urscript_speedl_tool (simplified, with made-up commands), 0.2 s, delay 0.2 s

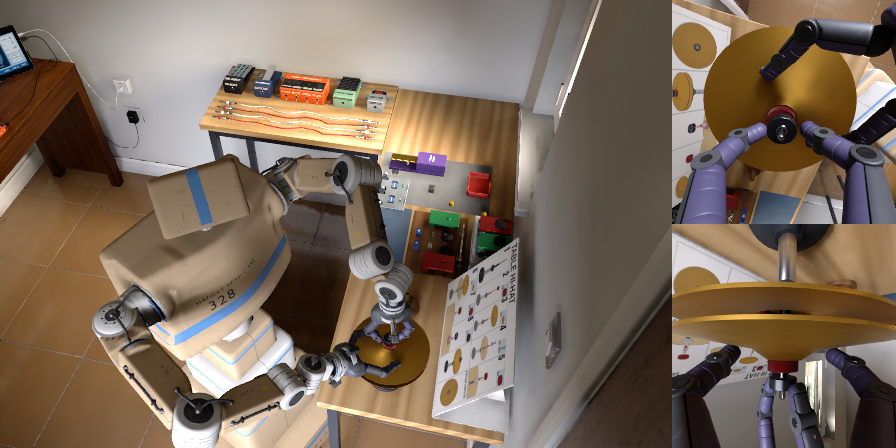R 92 1300 693, 74 45 50, -56 0 83, 84, tips 0 -51 146, 0 50 146. L 106 1264 705, 1 100 0, -100 1 -8, 31, tips 0 24 145, 0 -24 146. Base. Camera 1467, -1 76 64, 100 2 0

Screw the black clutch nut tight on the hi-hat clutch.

right: speedl(in_tool([0.000, 0.000, 0.000, 0.00, 0.00, 0.00]), a=5)
right: rq_move(78)
right: set_thumb([0.000, 0.000, 0.000])
right: set_index([0.000, 0.000, 0.000])
left: speedl(in_tool([0.002, 0.000, 0.004, 0.01, -0.02, -1.48]), a=5)
left: rq_move(187)
left: set_thumb([0.000, 0.006, 0.000])
left: set_index([0.000, 0.000, 0.000])
set_base([0.000, 0.000, 0.00])
